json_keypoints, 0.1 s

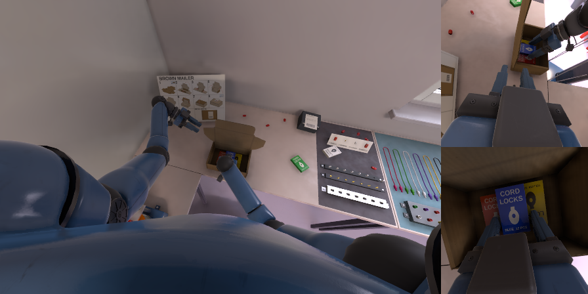R 475 27 35, 47 -4 -88, -9 -100 0, 69. L 586 222 181, -9 -82 -57, -100 9 3, 30. Base. Camera 96 11 851, 50 8 -86, 17 -99 0
{"right": {"points": [418.9, 32.5, 140.9, 479.5, 71.8, 35.2, 471.5, -17.1, 35.2]}, "left": {"points": [596.9, 319.9, 248.8, 560.9, 224.1, 181.3, 610.9, 219.5, 179.9]}, "base": [0.0, 0.0, 0.000]}

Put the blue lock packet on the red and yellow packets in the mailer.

{"right": {"points": [419.2, 32.2, 141.6, 479.5, 71.8, 35.9, 471.7, -17.2, 35.8]}, "left": {"points": [597.1, 320.0, 248.9, 561.0, 224.2, 181.4, 611.1, 219.5, 180.0]}, "base": [0.0, 0.1, 0.000]}
